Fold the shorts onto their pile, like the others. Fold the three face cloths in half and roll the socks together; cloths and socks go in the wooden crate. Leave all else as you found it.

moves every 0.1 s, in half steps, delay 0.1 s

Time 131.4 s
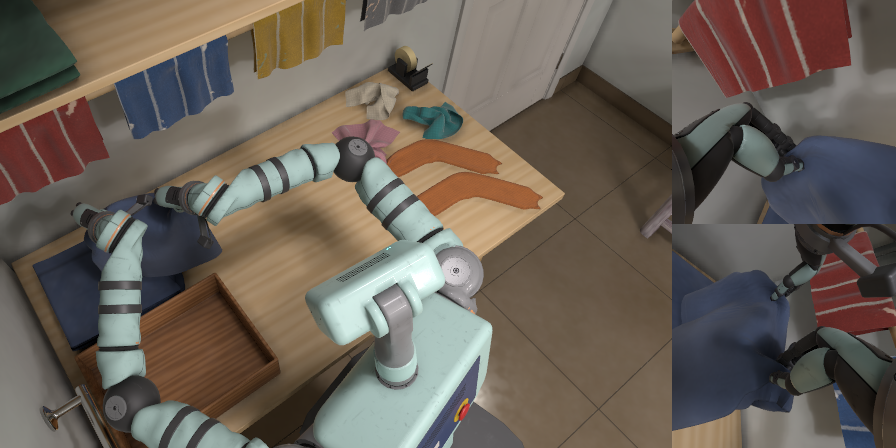C556 R420741422487587548404477516003t513534603i518549606m504549605e514715433 L382740412486587548593529476004t512481604i517465603m504463605e421739317

hold
hold
hold
hold
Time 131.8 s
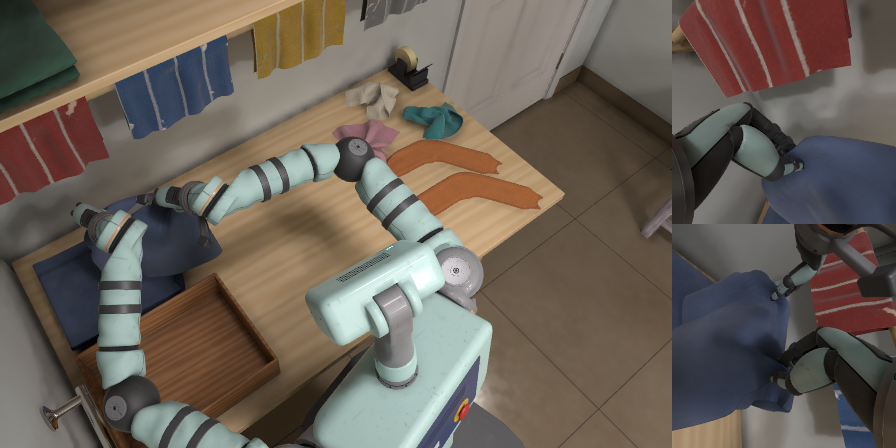C556 R420741422487587548404477516003t513534603i518549606m504549605e514715433 L382740412486587548593529476004t512481604i517465603m504463605e421739317

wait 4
R504494498 L504494498
R504492498e496508500 L504492498e498504505
Re493514504 Le494512510
Re491520505 Le490520512
R502496499e491520505 L501494497e490518512
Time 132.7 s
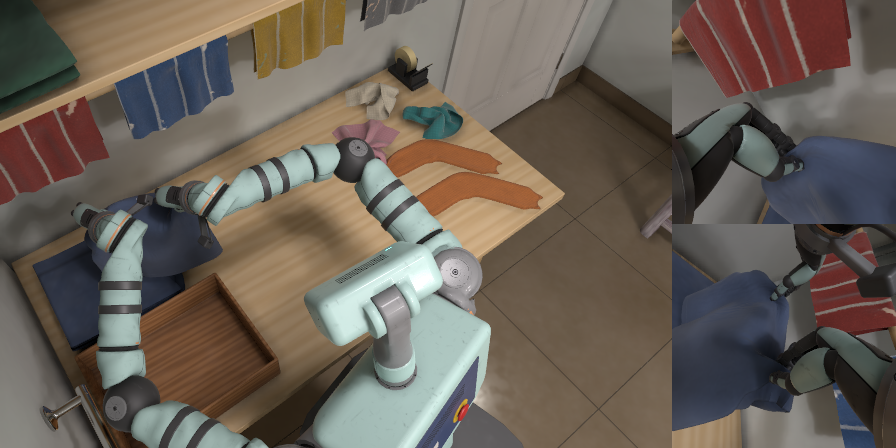C556 R420741422487587548404477516003t513534603i518549606m504549605e513717433 L383740412486587548593529476004t512481604i517465603m504463605e420741318

Re493518504 L501494497e494516510
R503496496 L503496496
hold
hold
